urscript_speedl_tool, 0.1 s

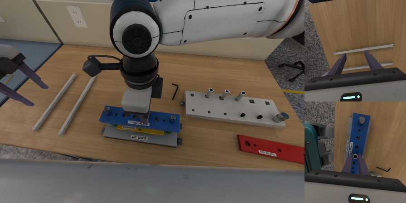R -22 333 168, 0 100 0, 13 0 99, 21. L -449 361 276, 0 100 0, 14 0 99, 73. Camera 449, 0 83 56, 100 0 0

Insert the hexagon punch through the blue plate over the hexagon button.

speedl(in_tool([0.000, 0.001, 0.004, 0.00, 0.00, 0.00]), a=5) # right
rq_move(255) # right
speedl(in_tool([0.000, 0.000, 0.000, 0.00, 0.00, 0.00]), a=5) # left
rq_move(110) # left
